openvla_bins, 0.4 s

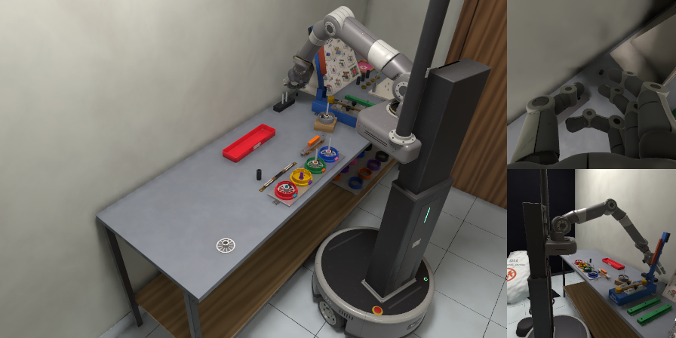R 232 -470 2255, -5 25 97, 99 -13 9, 24, tips 0 -25 176, 30 37 179, 0 22 178, -30 -25 126. Base. Camera 1949, 0 -78 -62

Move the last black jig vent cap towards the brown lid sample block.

138 129 158 128 128 128 40 128 128 128 128 128 128 128 128 128 128 128 128 128 128 128
